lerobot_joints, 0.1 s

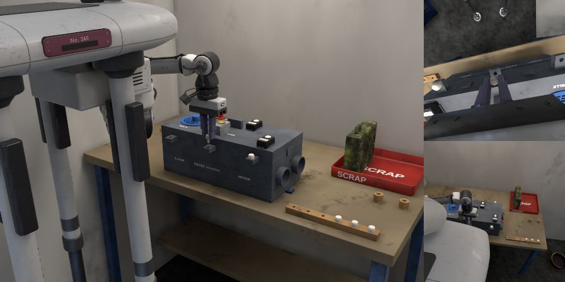R joints -69 96 73 140 -107 -96 -77, 536 -8 176, 0 0 -100, -8 100 0, 16. Torso joints 633. Base. Camera -447 -881 670, 70 61 -37, 65 -76 -2
{"j1.pos": -69.4, "j2.pos": 96.0, "j3.pos": 72.5, "j4.pos": 140.0, "j5.pos": -107.5, "j6.pos": -96.3, "j7.pos": -76.8, "grip.pos": 15, "t1.pos": 633.4, "forward.pos": 0.0, "left.pos": 0.0, "turn_left.pos": 0.0}

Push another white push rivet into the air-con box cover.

{"j1.pos": -69.9, "j2.pos": 95.6, "j3.pos": 73.4, "j4.pos": 140.4, "j5.pos": -106.5, "j6.pos": -96.2, "j7.pos": -76.6, "grip.pos": 0, "t1.pos": 633.4, "forward.pos": 0.0, "left.pos": 0.1, "turn_left.pos": 0.0}
